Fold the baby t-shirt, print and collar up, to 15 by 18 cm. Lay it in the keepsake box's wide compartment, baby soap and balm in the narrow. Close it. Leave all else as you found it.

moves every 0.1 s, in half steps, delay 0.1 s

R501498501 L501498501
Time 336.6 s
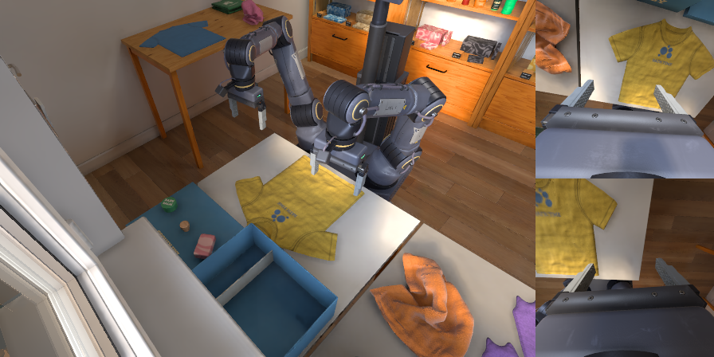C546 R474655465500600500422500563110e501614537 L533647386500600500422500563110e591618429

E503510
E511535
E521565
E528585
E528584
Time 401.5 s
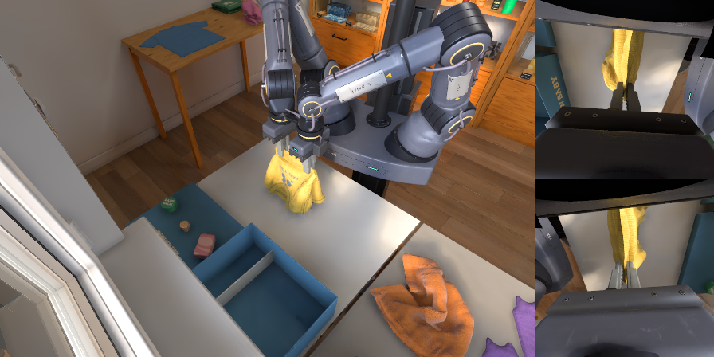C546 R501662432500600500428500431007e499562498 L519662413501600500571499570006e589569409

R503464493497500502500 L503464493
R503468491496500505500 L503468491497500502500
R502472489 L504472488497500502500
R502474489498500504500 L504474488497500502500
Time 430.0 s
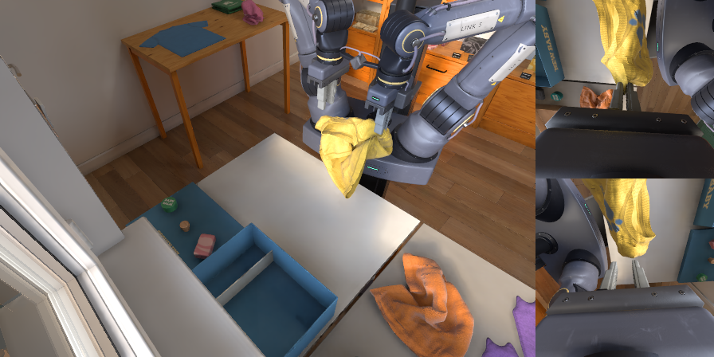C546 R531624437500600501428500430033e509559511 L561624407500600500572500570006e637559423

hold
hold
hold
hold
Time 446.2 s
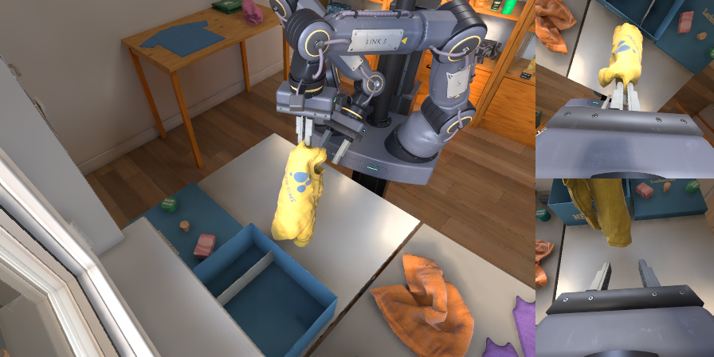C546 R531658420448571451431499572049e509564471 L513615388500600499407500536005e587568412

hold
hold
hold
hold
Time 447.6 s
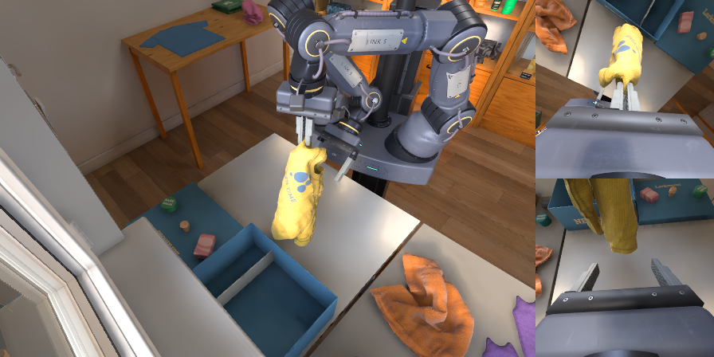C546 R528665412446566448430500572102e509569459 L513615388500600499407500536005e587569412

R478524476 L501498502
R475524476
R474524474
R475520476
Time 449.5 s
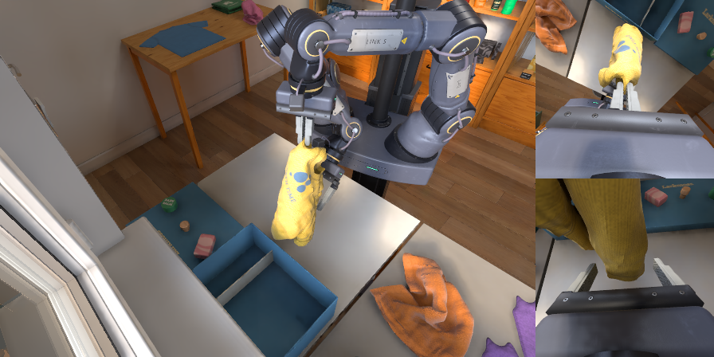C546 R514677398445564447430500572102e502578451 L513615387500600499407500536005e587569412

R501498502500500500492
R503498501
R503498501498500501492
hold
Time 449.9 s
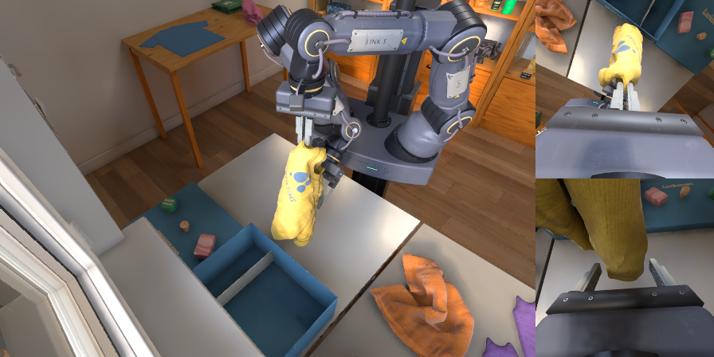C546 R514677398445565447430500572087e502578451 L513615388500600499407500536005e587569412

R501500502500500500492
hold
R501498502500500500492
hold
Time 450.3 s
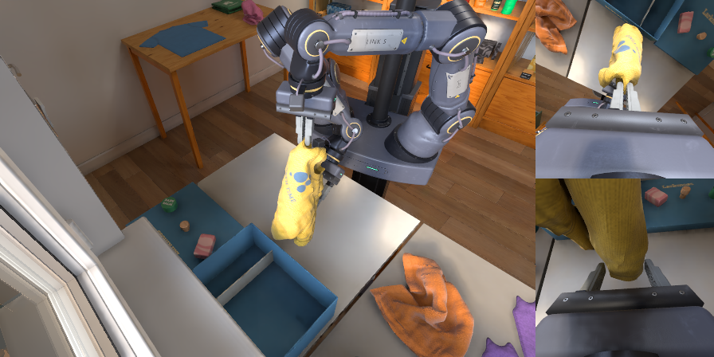C546 R514677398445564447430501572071e502579451 L513615388500600499407500536005e587569412

R501498502500500500492
hold
R501498502500500500492
hold
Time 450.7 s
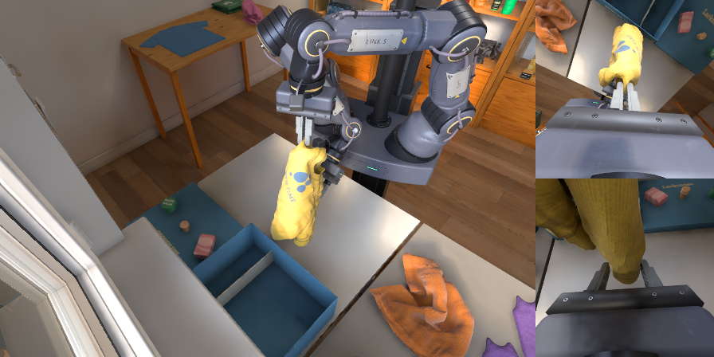C546 R514677398445564447430501572055e502579451 L513615388500600499407500536005e587569412

R501500502500500500492
hold
R501500502500500500492
hold
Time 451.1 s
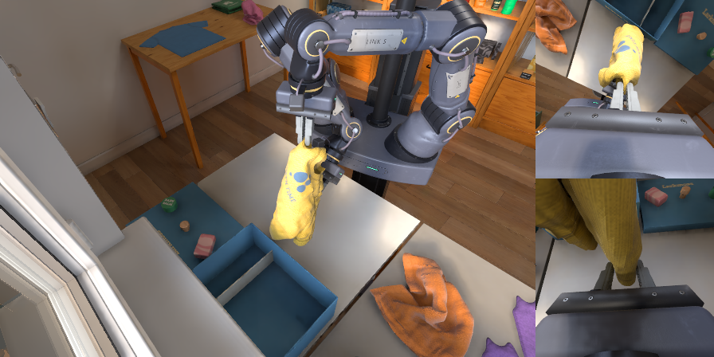C546 R514677398445564447430501572039e502579451 L513615387500600499407500536005e587569412

R503498501500500500492
hold
R501498502500500500492
hold
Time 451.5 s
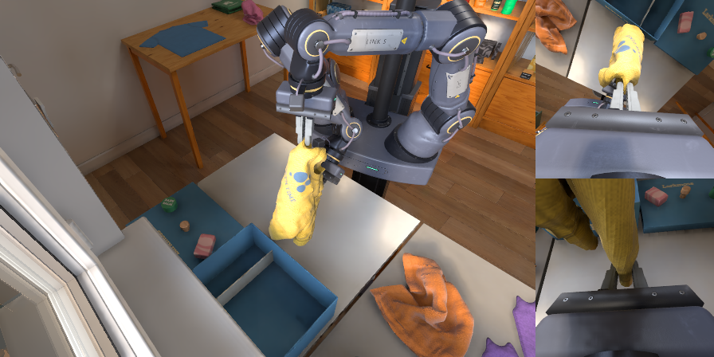C546 R514677398445565447430501572023e502579451 L513615388500600499407500536005e587569412

R501498502498500501494
hold
R501500502500500500497
hold
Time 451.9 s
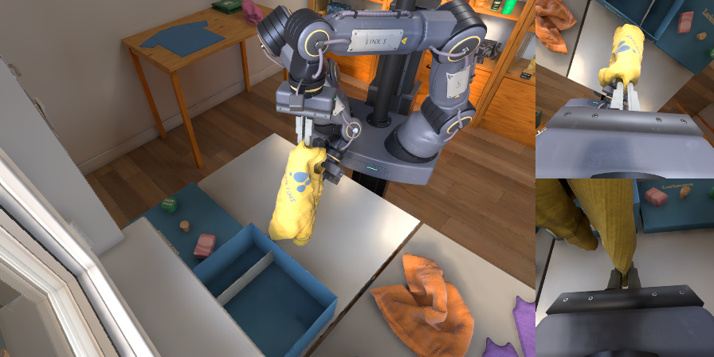C546 R514677398445564446430501572008e502579451 L513615388500600499407500536005e587569412

R501498502500500500497
hold
hold
hold
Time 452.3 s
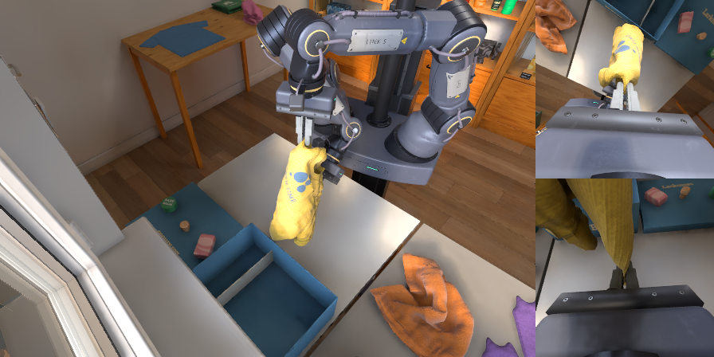C546 R514677398445564446430501572004e502579451 L513615388500600499407500536005e587569412

hold
hold
hold
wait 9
R506496506502500499500 L501500502500504500500
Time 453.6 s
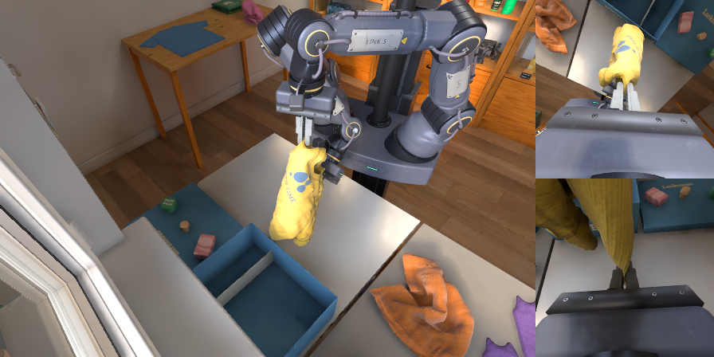C546 R514677398445564446430501572004e502579451 L513615388500600499407500536005e587569412

R511494510 L501500502500510500500
R516494514503500498500 L500500500500514500500
R519492514503500498500 L498498501500516500500
R520490516503500498500 L498500501500518500500
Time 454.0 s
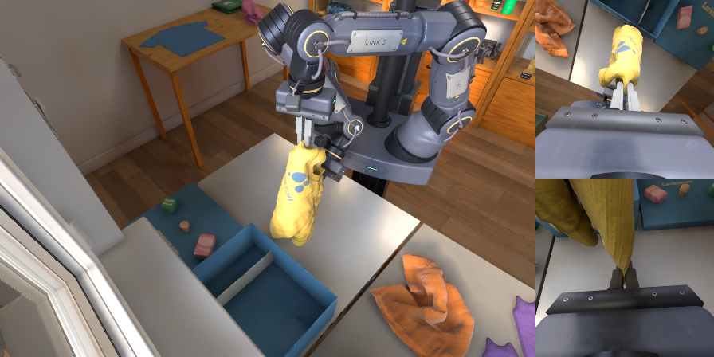C546 R516676400446566448430500572004e503578452 L513615387500600499410500543005e587569412

R519490519503500498500 L499500503500520500500
R520490520504500495500 L498500501500522500500
R523488521504500495500 L498500501500524500500
R522486519505500497500 L498500501500526500500
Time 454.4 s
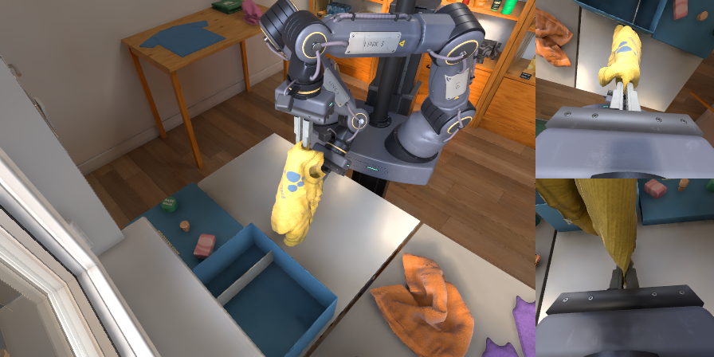C546 R520674404448569449430500572004e504575454 L512615387500600500417500556005e586570411

R523484521507500496500 L498500501500528500500
R523482521506500494500 L497500499500528500500
R524482523504500495500 L497502499500530500500
R524480523504500495500 L497502499500532500500
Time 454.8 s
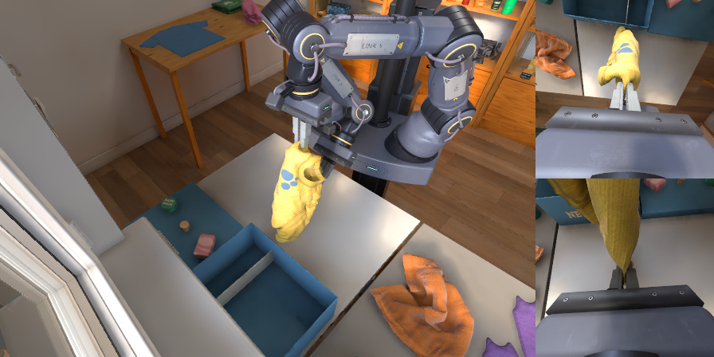C546 R525670408451573452430500572004e505571459 L511616387500600500432500573005e585571410

R526480522507500496500 L497500499501532502500
R524478523507500493500 L497500502500532500500
R526476522507500493500 L496502500500534500500
R524476523509500492500 L496502500500534500500
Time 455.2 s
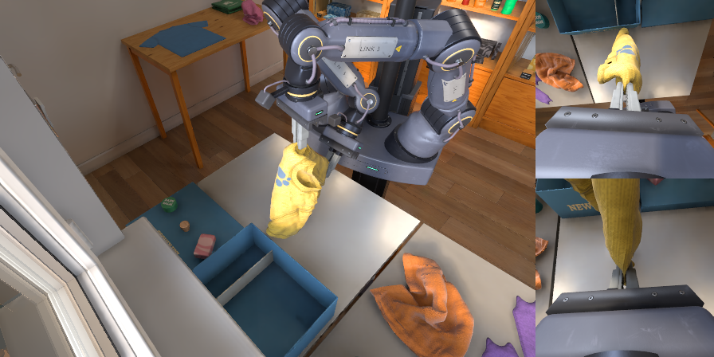C546 R530666413454577455430500572004e506568464 L510616387500600500452500587005e584572409

R526476522511500491500e491490527 L496502500500534500500
R526472522510500489500 L496502500500534500500
R523470521510500489500 L494502499500534500500
R524468523511500488500 L494502499500534500500
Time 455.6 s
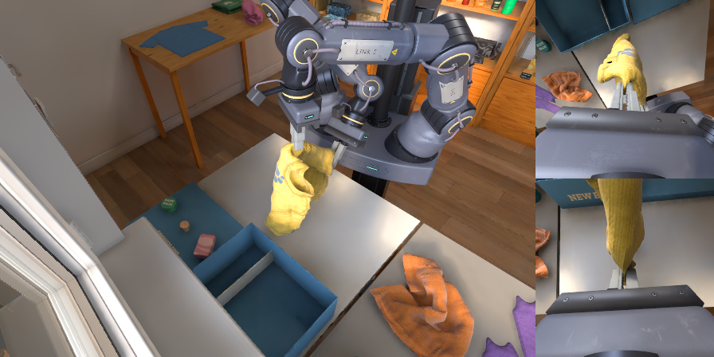C546 R535661417460582460430500571004e505566469 L509617386500600500471500596005e583573408

R526468522512500490500 L494504499500534500500
R524466518511500491500 L494504499500534500500
R521466518511500491500 L494504499500534500500
R518466517510502489500 L496502500500532500500
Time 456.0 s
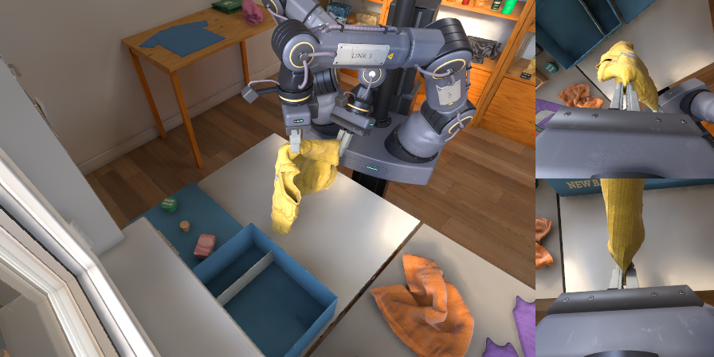C546 R540654421466588467430500571004e504564477 L507618386500600501496499600005e581575407

R515464516511500488500 L496502500498534501500
R513462513511500488500 L496504500499534503500
R512462511511500491500 L496504500501532502500
R511464510509500492500 L496504500500530500500
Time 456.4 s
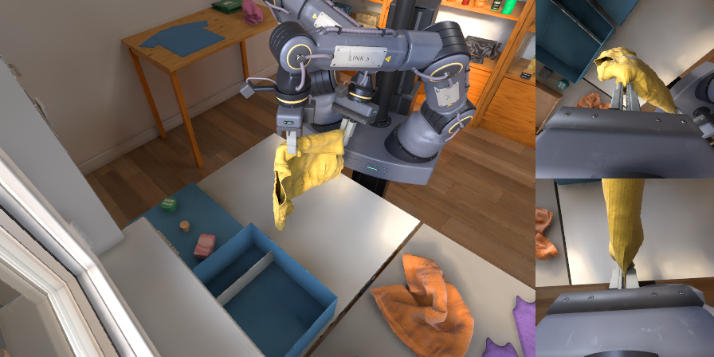C546 R543647423474593474430500572004e503562484 L506619386500600500520500598005e580576406

R510464508511500491500e491500515 L496504500500528500500e492512488
R508464509511500491500e491502513 L498504501500528500500
R508464509509500492500e493500512 L499504498500528500500
R510462508509500492500 L498504501500526500500
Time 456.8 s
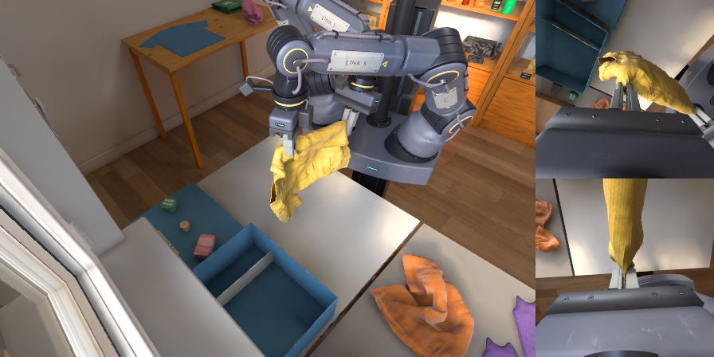C546 R544638425481597482430500571004e501562488 L505620385500600501542499591005e579578404

R507462507509502492500 L497504502500524500500
R506464506509502492500 L497504499500524500500
R506466506507500493500 L497502499498524501500
R506470506506500494500 L498502501498522501500
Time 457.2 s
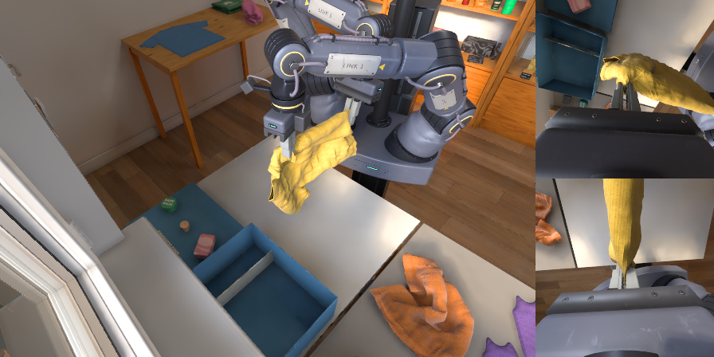C546 R545632426486598488430499572004e501562490 L504621385500600501556499583005e578579403

R505470504506500494500 L499504503500520500500
R505472504506500494500 L501504502500518500500
R504474502506500494500 L500502500500516500500
R504476502504500495500 L500502500500514500500
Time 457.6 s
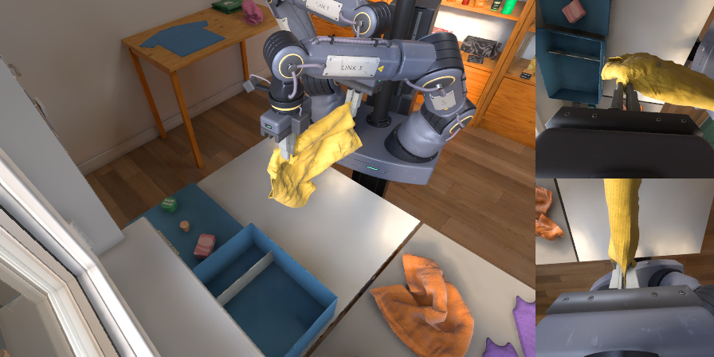C546 R546626427491599492430500572004e501562491 L503622385500600500567500575005e578579403

R504480502505500497500 L499502503500512500500
R504488502
hold
hold
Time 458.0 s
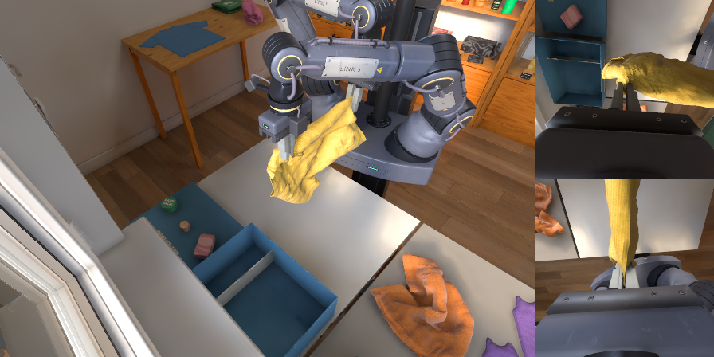C546 R546623427493600494430499572004e501562491 L503623385501600500571499570005e577580403

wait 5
R495496510503500501500 L495496508502502503500
R486496519504500502500 L488494515503502505500
R480494525507500503500 L481492522504500507500
R475494528509500503500 L478492526506500506500
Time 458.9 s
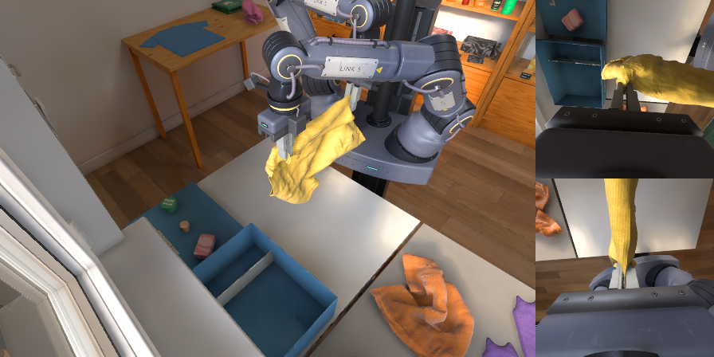C546 R545622429493600496430498572004e501562493 L502622386499600502572500570005e577580403

R473494532509500503500 L477492527507500507500
R469496534510502505500 L475492531508502509500
R467496538513502506500 L471492536508502509500
R464496540513500506500 L468494535508500509500
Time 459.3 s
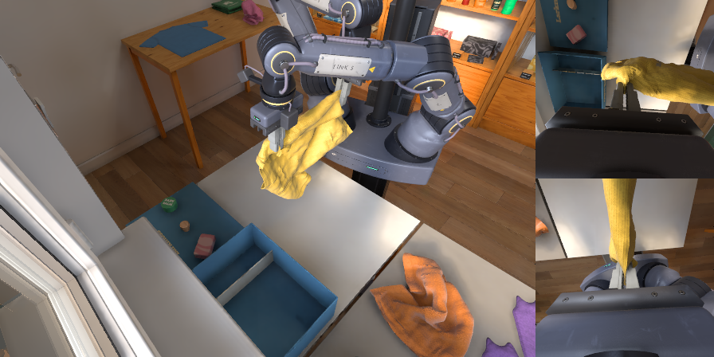C546 R539621435491600502431492572004e502561499 L496621392494600507572500570005e574581404

R462496541513500506500 L468496535509500511500
R463496543513500506500 L469496537509500511500
R465498542514502507500 L469498537510502512500
R464500540514502510500 L469498537512502511500
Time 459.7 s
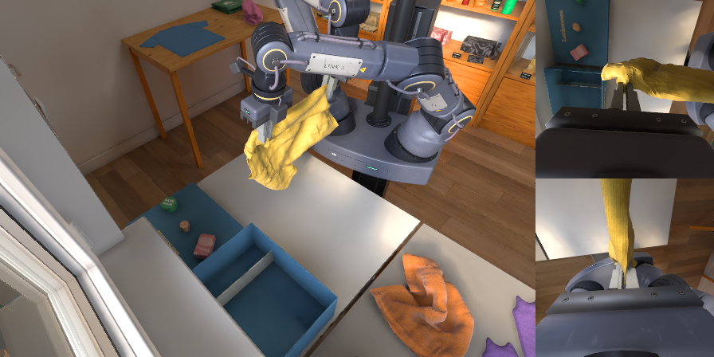C546 R531621443487598512431483570004e505560507 L489620399487598513572500570005e571582406

R464502540513500513500 L469500534512500511500
R466502539513500513500 L471502533512500511500
R468504535512500511500 L475504531510500512500
R470506531509500511500 L477504527510500512500
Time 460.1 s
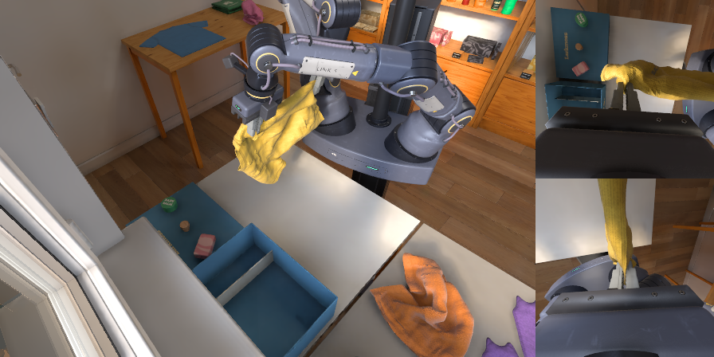C546 R523621451480596521433471569004e509559512 L482620407480596521572500569005e569584406

R475504528509500511500 L478504526509500511500
R480504527509500511500 L482504524508500509500
R481504522508500509500 L484504520507500507500
R486504519506500506500 L488502515506500506500
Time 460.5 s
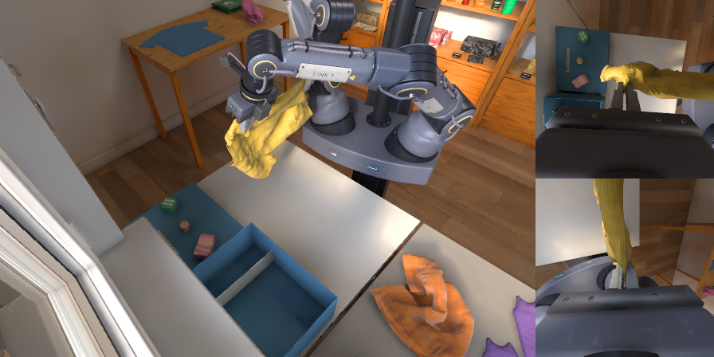C546 R517623457473592527436462566004e512559516 L477622412473592527572501570005e569585405

R493502512 L495502510505502504500
R500500504501500502500
R503498501 L503498501500500500500
hold
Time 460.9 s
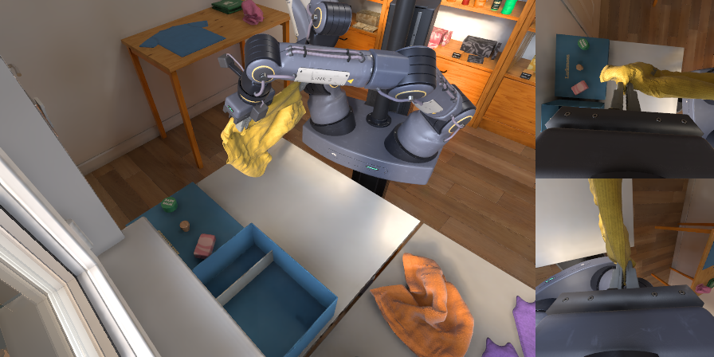C546 R515623460471591530437458565004e513559517 L475622414470590531572500569005e569585405

hold
hold
hold
R507506496 L508506497
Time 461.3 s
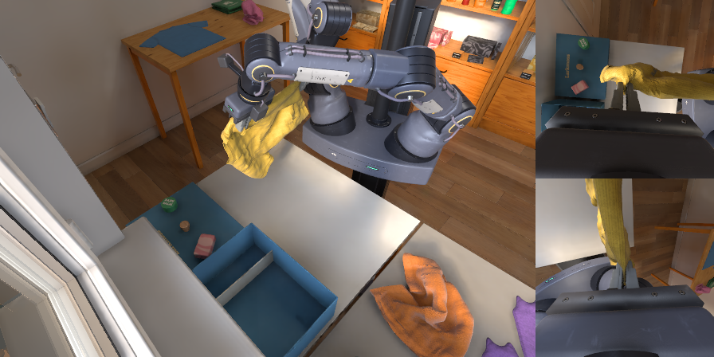C546 R515623460471591530437458565004e513559517 L475622414470591530572500570005e569586405

R510512494 L513514494
R512518490 L514518489
R514520489 L516518487
R516522487 L517522486
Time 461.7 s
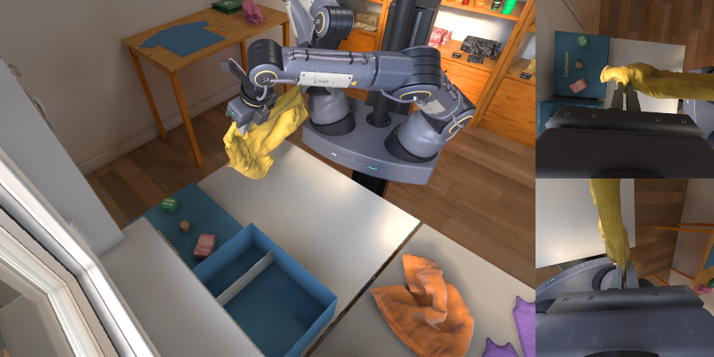C546 R516626458471591530437458565004e510559514 L476625412470591530572500570005e571585403

R517524486e468508461 L519524485
R519526485 L521526484
R519528485 L521528481
R520528483 L523530480
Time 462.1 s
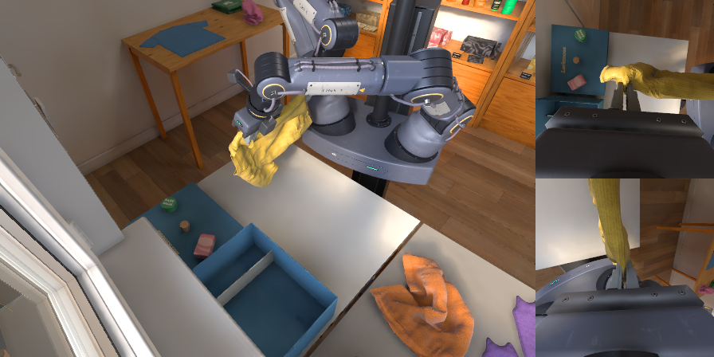C546 R519631455471591530437458565004e504560507 L480630409470591530572500570005e575584399

R521532481 L525532479499500498500
R523534480 L525532477
R523534480499500498500 L525534477
R524534478 L526536474497502499500
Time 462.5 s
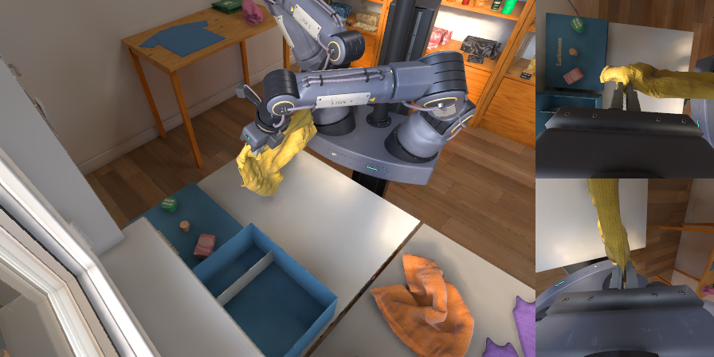C546 R523639451471591530437458565004e498563493 L485638404471591530572500570005e581584394

R524536478 L527536475
R524538478497500499500 L530536473499500498500e520510475
R525538477 L531538471499500498500
R526538474e490520440 L529538472498500497500
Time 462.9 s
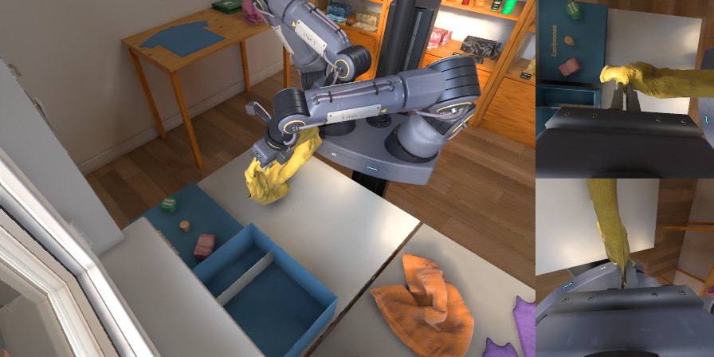C546 R527646446472591529437459566004e496566484 L490645399472591529572500569005e584585391

R526540474499500498500e492524439 L529538472
R526542474498500497500e495524441 L531540471497500499500
R527540475e500522445 L533540469497500499500
R527540475497500499500e502524444 L531540471
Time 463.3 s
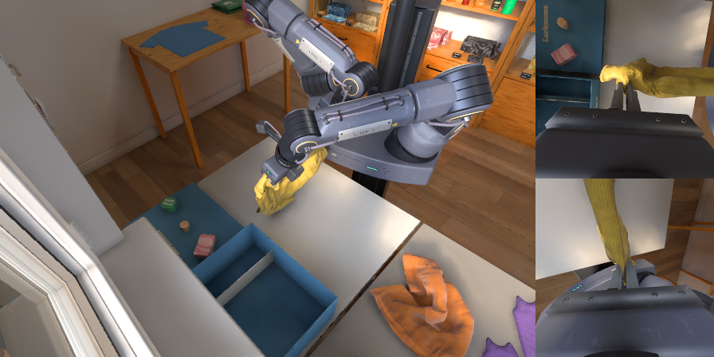C546 R532654441473592528436461566004e495570472 L495654393473592528572500570005e588587387

R526540474497498499500 L530540469499500498500
R526540474496500498500 L531540471498500497500
R526542474498500497500 L531542471
R526542474498500497500 L531542471496502498500
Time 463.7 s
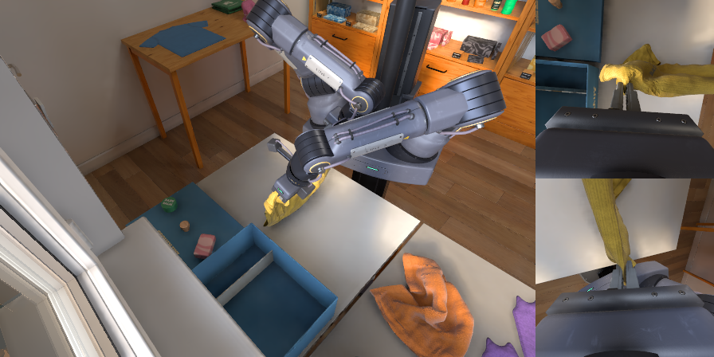C546 R538663435474593527436462567004e496575461 L502662386474593527572500570005e592589383

R526542474496500498500 L531542471496502498500
R527540475496500498500 L528540473496500498500
R527540475496500498500 L529540472
R525540477e511530457 L528538473498500497500
